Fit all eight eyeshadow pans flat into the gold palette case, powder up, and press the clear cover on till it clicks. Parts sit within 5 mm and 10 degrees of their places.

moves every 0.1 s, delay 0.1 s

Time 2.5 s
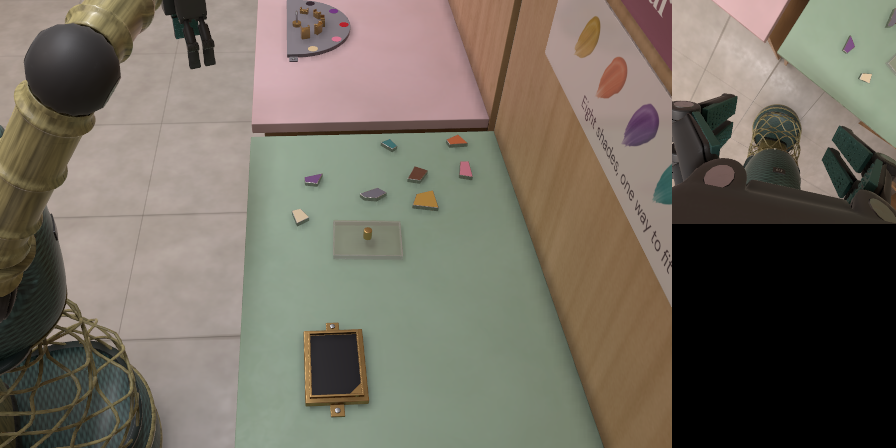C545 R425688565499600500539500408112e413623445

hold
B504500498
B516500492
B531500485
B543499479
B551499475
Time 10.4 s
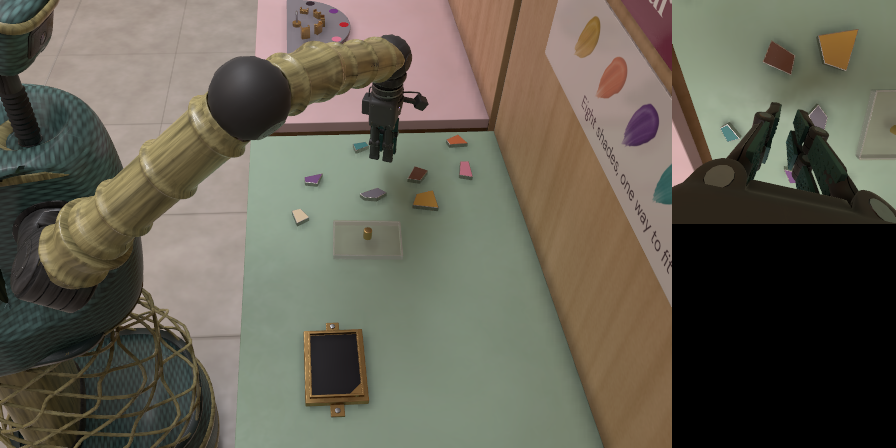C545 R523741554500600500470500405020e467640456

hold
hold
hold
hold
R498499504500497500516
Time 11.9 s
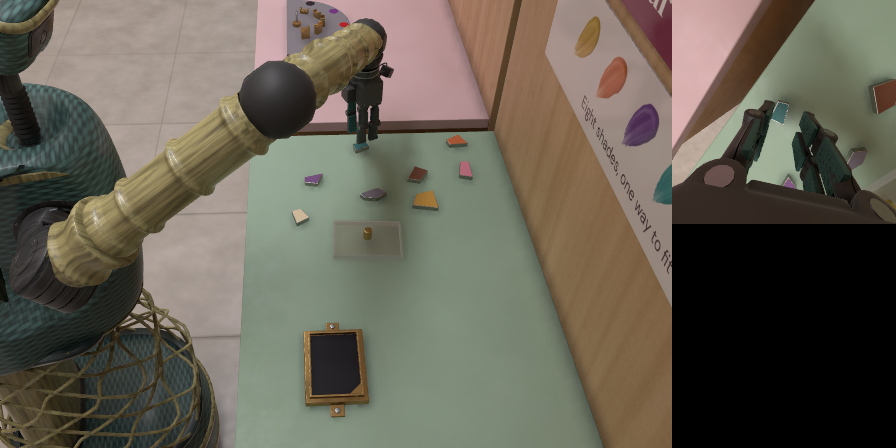C545 R513747579500600500547500412036e476650469

R498508503501498500500
hold
R500501500500500500500
hold
hold
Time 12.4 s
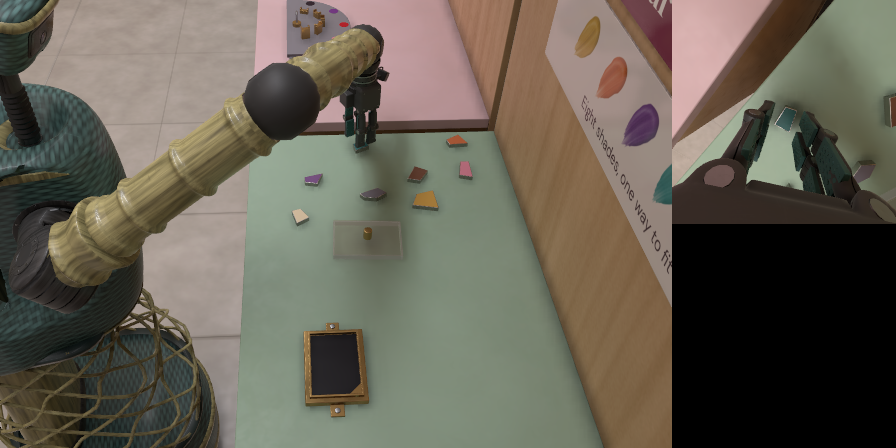C545 R512750580500600500550500414036e477653471

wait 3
R500504499
R500509499500499500500
R500510499
R500509499
R500507500e504505500
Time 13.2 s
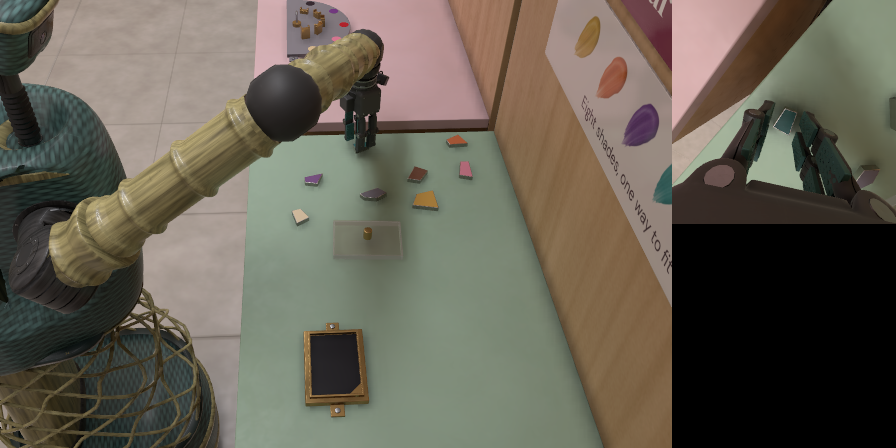C545 R512753580500600500551500414036e478653471

R500506500
R500504500
hold
hold
hold
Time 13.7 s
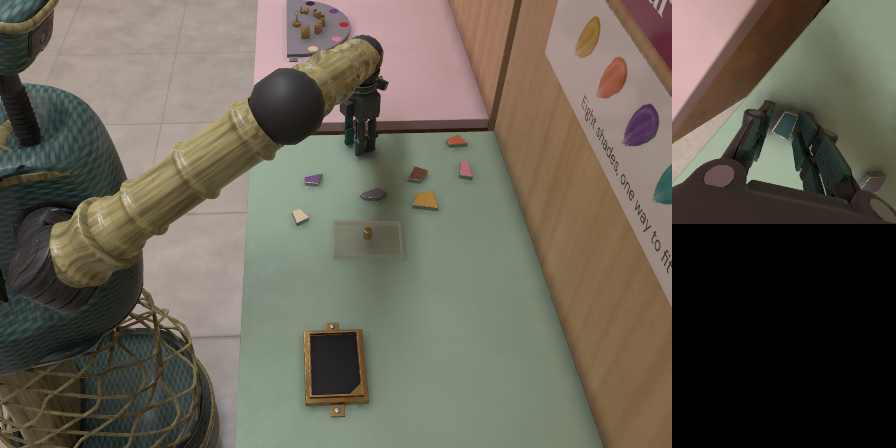C545 R512756580500600500551500414036e479655471

R500499500500500500485
R500499500
hold
hold
hold
R500500500500500500493
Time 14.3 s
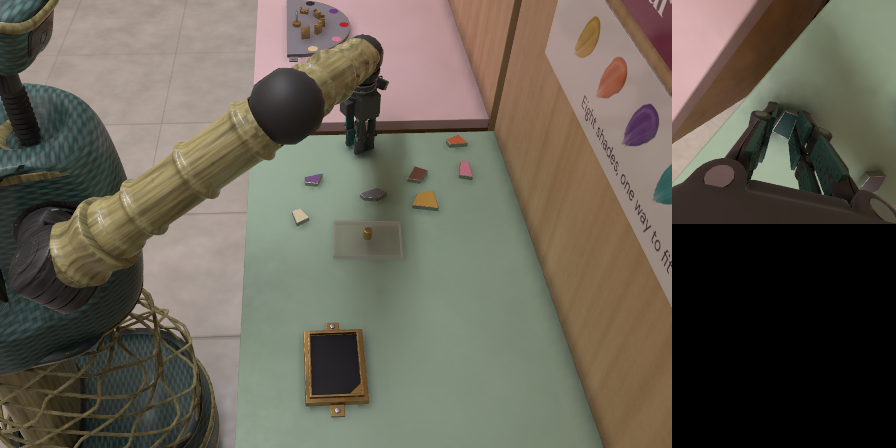C545 R512756580500600500551500414025e479655471

R500500500500500500504
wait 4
R499495500
R499488500
R499478497500499500500
R499472492500498500500e494491488
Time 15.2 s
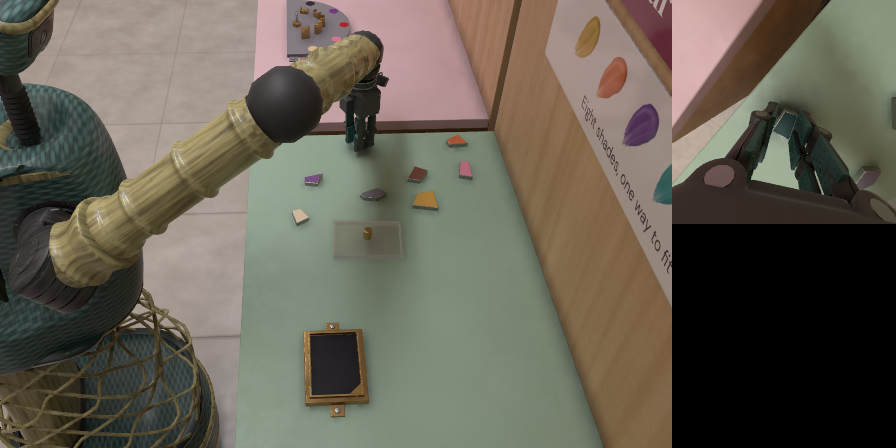C545 R512751579500600500551500414025e477652470

R497472482500496500500e495491477
R496477471500493500500e495491468
R494486457499490501500e496493456
R493494447499488501500e496497447
R492499444500487501500e495500443
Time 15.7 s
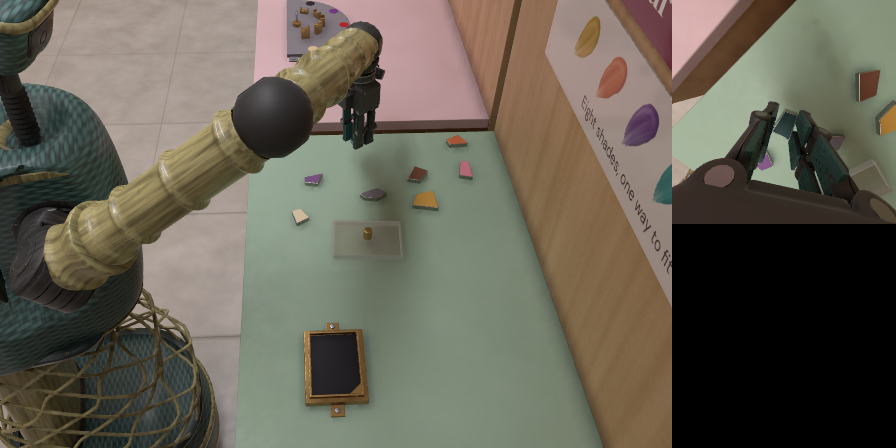C545 R510740563500600500562500421025e475649456

R491500442500486501500e494503442
R492500441499486500500e492505441
R492501440499486500500e491508441
R491501440499486501500e488511441
R491500441499486501500e486513442
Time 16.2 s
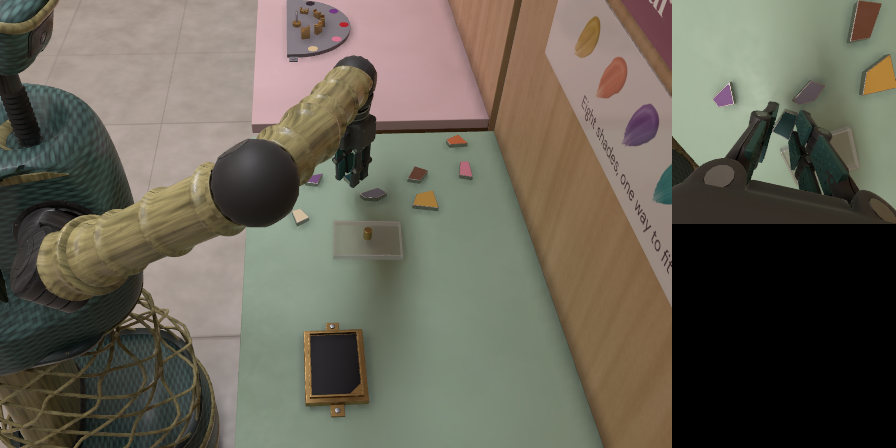C545 R506740528500600501582500442025e470652416

R491500441499486500500e484516442
R492500442499486500500e481519443
R492501442499486501500e479522444
R492501440499486501500e477525444
R492500440499486501500e474527445
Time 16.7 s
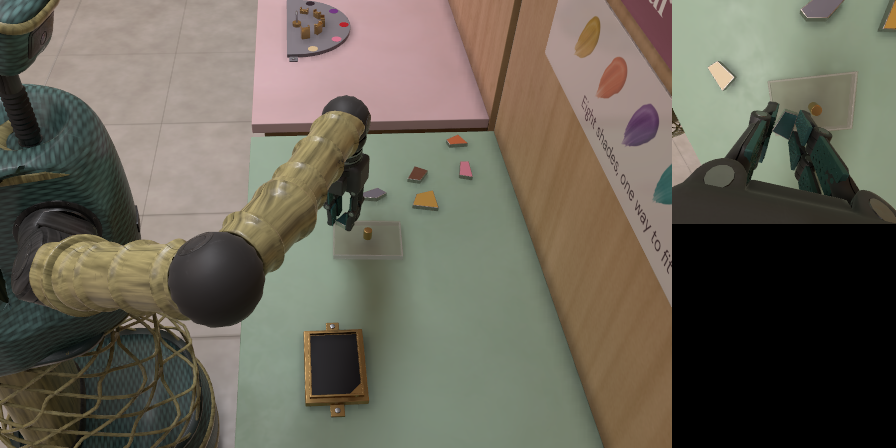C545 R502740498500600501593500464025e462660389

R491501441499486500500e472531447
R492501442499486500500e470533450
R492500442499486501500e469537452
R492500442499486501500e469541456
R492500441499486500500e467545458
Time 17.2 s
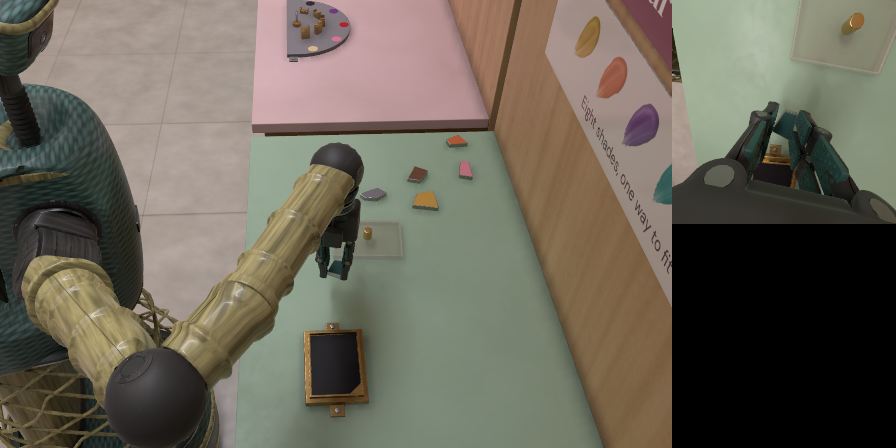C545 R498740462500600501600500493025e442684354

R492500441499486500500e467548462
R492500441498486500500e467550466
R492501442498486501500
R492502443499486501500
R493505447499487500500
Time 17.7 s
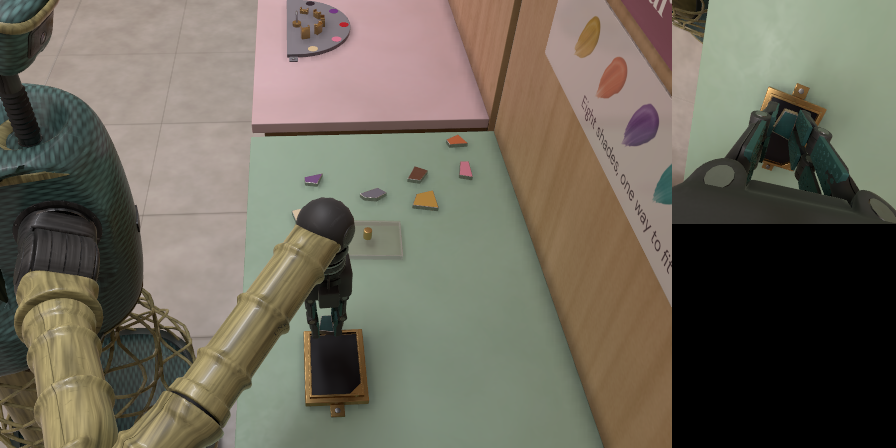C545 R493741429500600501598500519025e423713336

R494509454499489500500
R496514466498492501500
R497516478498495501500
R498512489499497500500
R499507497
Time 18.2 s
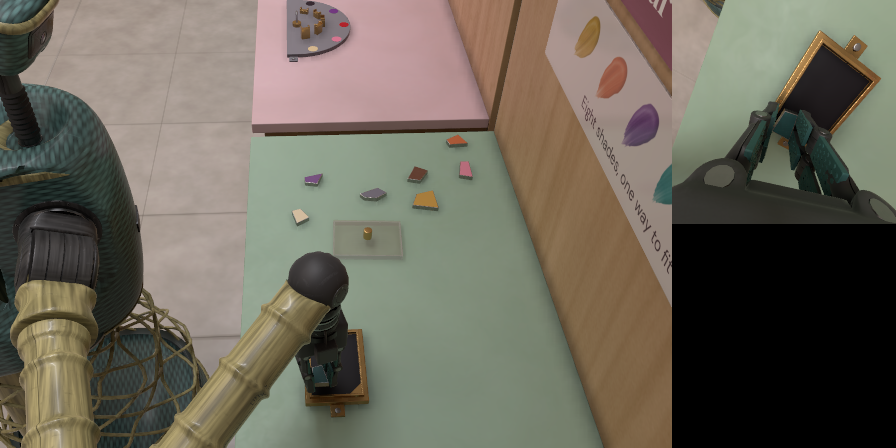C545 R491747413499600500595500532025e415731331

R500503500
hold
hold
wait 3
R500499501
R500499502
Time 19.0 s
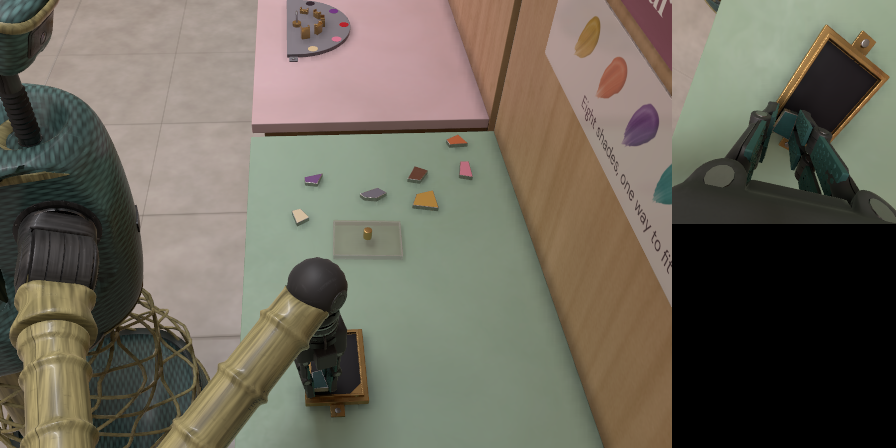C545 R491748412500600500595500533025e414734331

hold
hold
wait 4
R500501501
R501503501500501500500
R501505501
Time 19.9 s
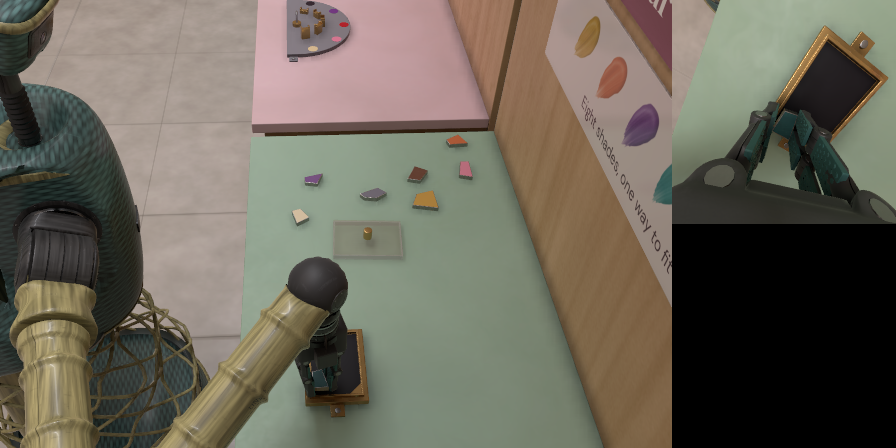C545 R492749413500600500595500532025e414733331

R500507501
R499507501
R499505500
R499503499
R499502499
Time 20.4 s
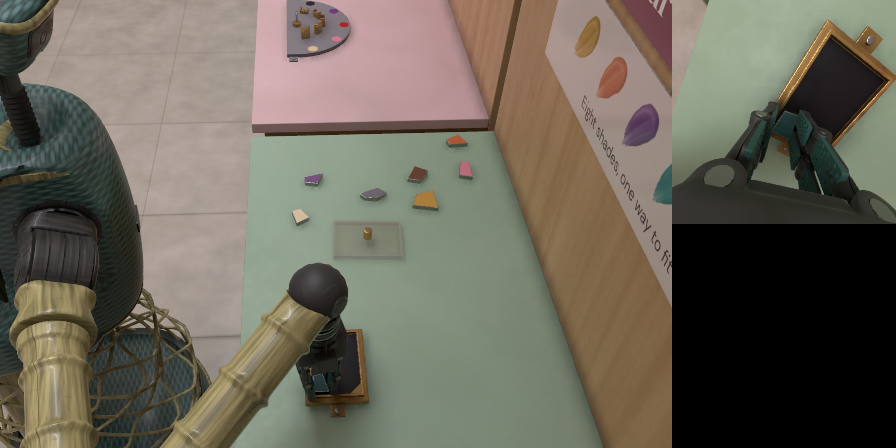C545 R492752413500600500595500532025e414735331

hold
hold
R499501500500501501526
R499500500
R500499500500500500500
R500499500
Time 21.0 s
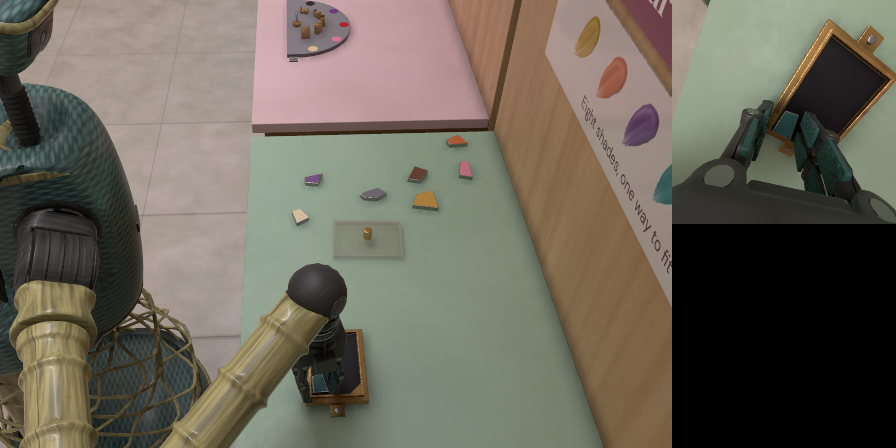C545 R491752412500600500595500531049e413735331

hold
hold
hold
R499494501
R500488501
R501480504500501500500
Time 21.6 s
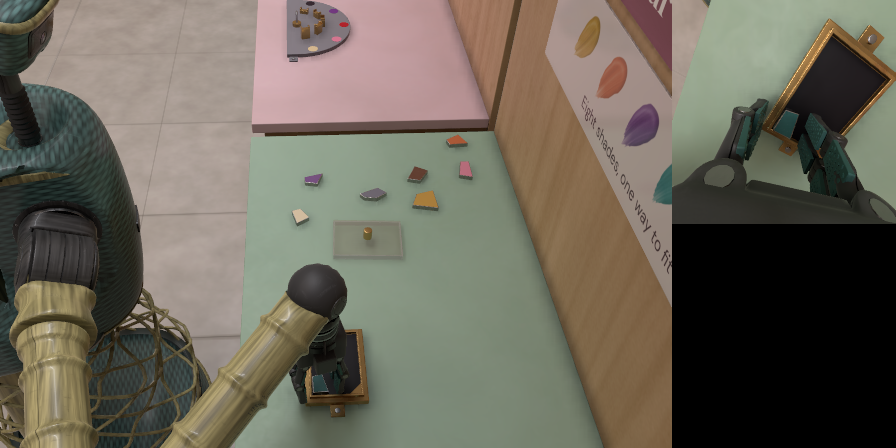C545 R491751412500600500595500531052e413735331

R503476508500504500500
R508478518500509500500
R514484529500514500500e522460510
R519492540499519500500
R523498549500524500500
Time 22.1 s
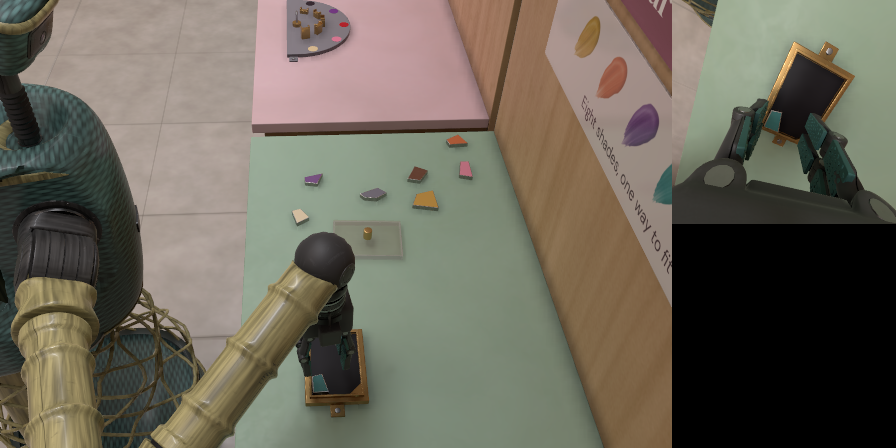C545 R495740420500600500598500519052e420721334

R526499554500527500500
R526499556500528500500
R527499556501528499500e538453537
R526500556501528498500e538459540
R527500556501528499500e537460544
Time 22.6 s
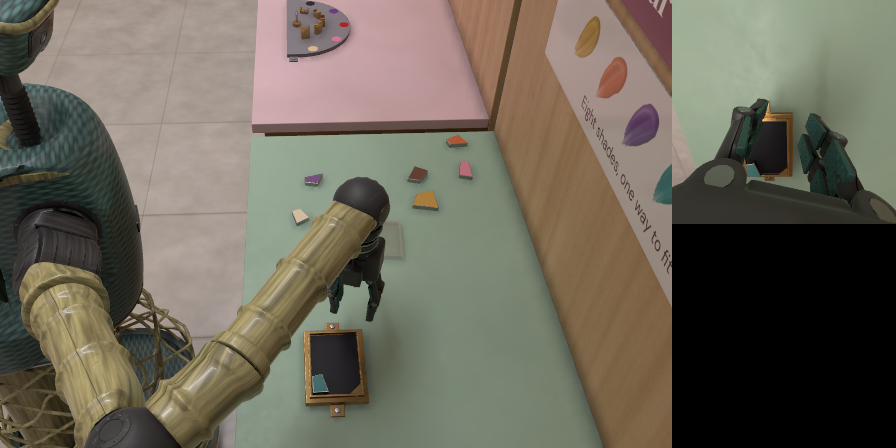C545 R509740449499600499595501470052e441691351

R528499556501528499500e536462548
R527499556501528499500e533468549
R526499555501528499500e532471552
R527499555500527499500e530474553
R527499556500528499500e528476556
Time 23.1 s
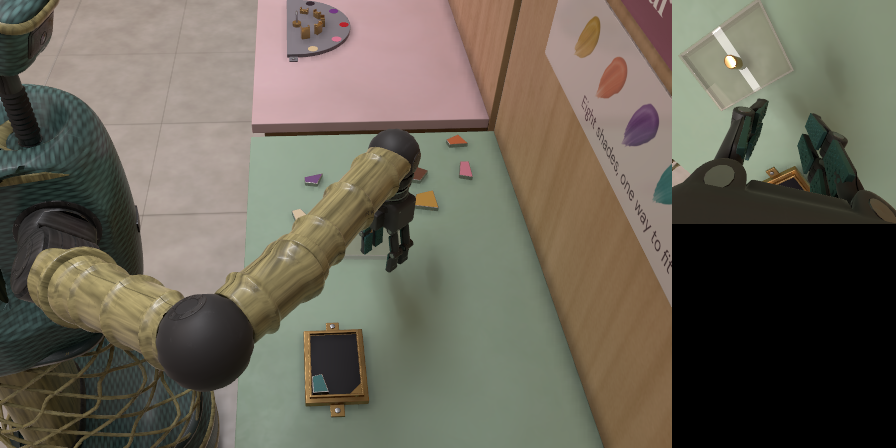C545 R523740480499600500567500425052e460671378

R527500556501528499500e525480557
R528499556501528498500e523483558
R528499556500528498500e522486559
R527499555500528499500e519489560
R527499555501528499500e517492561
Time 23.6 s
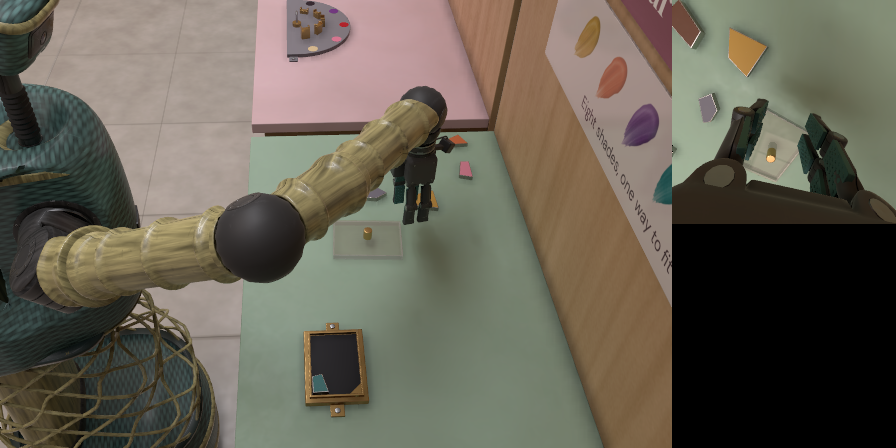C545 R537740512499600499520500402052e475660411

R528499555501527499500e515496561
R528499555501527499500e513499562
R528499556500528498500e511503563
R527499555500528498500
R527499554500528499500
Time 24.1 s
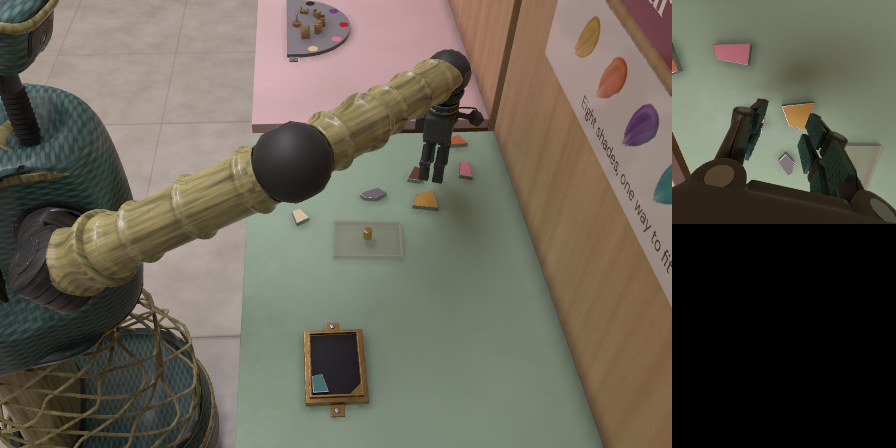C545 R552740543499600500468499405052e483659447

R528499555501528499500e506516566
R528501555501527498500e506522566
R525507549500525498500e504526561
R522512544500523498500e503530556
R517517533500517498500
